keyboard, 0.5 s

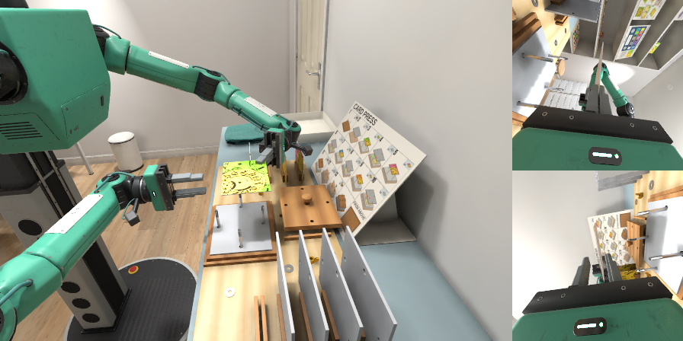R -165 358 550, 100 -1 6, 1 100 1, 30. L -13 360 643, -46 0 -89, 0 -100 0, 1. Base. Camera 1360, -4 51 86, 100 7 0

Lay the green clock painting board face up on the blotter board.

R> w2 L> a1 w1 x1
